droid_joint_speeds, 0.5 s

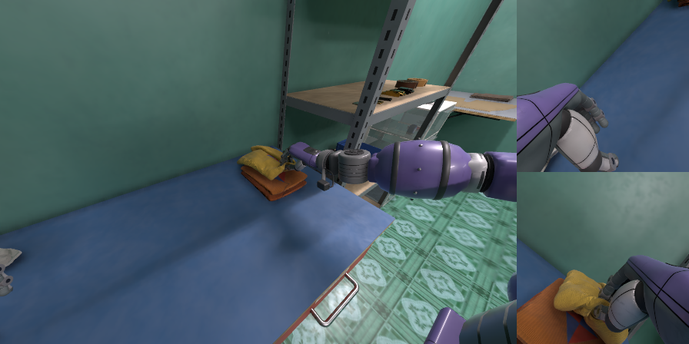R joints 127 96 -111 116 -3 -16 86, 544 -407 873, 58 0 -81, 81 11 58, 0, tips 18 46 121, 21 60 126, 5 55 124, -12 51 122. L joints 100 74 -59 127 70 -68 33, 488 234 894, 1 0 -100, -94 34 -1, 40, tips 15 -20 124, 21 -74 126, 4 -74 126, -13 -74 122. Torso joints 302. Base. Head -34 35. Camera 191 -50 1200, 67 -46 -58, -56 -83 0

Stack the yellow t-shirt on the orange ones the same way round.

[0.39, 0.18, -0.51, 0.09, -0.66, 0.01, 0.47, 1.00, 0.000, 0.000, 0.000, 0.000, 0.000, 0.000, 0.000, 0.000, 0.000, 0.000, 0.000, 0.000, 0.01, 0.00, 0.01, 0.00, 0.01, -0.01, 0.00, 0.58, 0.000, 0.000, 0.000, 0.000, 0.000, 0.000, 0.000, 0.000, 0.000, 0.000, 0.000, 0.000, -0.004, 0.000, 0.000, 0.000, 0.00, 0.00]
